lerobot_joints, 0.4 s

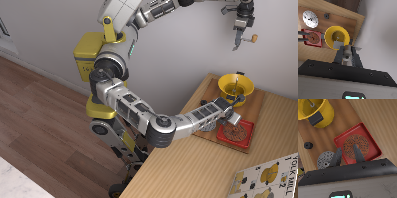R joints 85 40 -100 87 -89 43 -9, 559 -111 85, 32 44 -84, 81 -59 0, 36. L joints 114 19 -104 49 111 -100 10, 571 180 317, 0 0 -100, 33 95 0, 24. Torso joints 424. Base. Camera 369 -867 955, -16 69 -71, 98 17 -6
{"right_j1.pos": 84.5, "right_j2.pos": 39.6, "right_j3.pos": -100.4, "right_j4.pos": 86.7, "right_j5.pos": -88.8, "right_j6.pos": 43.2, "right_j7.pos": -8.7, "right_grip.pos": 33, "left_j1.pos": 113.7, "left_j2.pos": 19.1, "left_j3.pos": -104.4, "left_j4.pos": 49.3, "left_j5.pos": 111.1, "left_j6.pos": -99.8, "left_j7.pos": 10.0, "left_grip.pos": 22, "t1.pos": 424.4, "forward.pos": 0.0, "left.pos": 0.0, "turn_left.pos": 0.0}

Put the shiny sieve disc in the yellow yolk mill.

{"right_j1.pos": 87.5, "right_j2.pos": 45.4, "right_j3.pos": -105.7, "right_j4.pos": 109.3, "right_j5.pos": -106.5, "right_j6.pos": 42.0, "right_j7.pos": 16.0, "right_grip.pos": 33, "left_j1.pos": 113.9, "left_j2.pos": 19.0, "left_j3.pos": -104.4, "left_j4.pos": 49.0, "left_j5.pos": 111.1, "left_j6.pos": -100.0, "left_j7.pos": 9.9, "left_grip.pos": 0, "t1.pos": 422.9, "forward.pos": 0.0, "left.pos": 0.0, "turn_left.pos": 0.0}
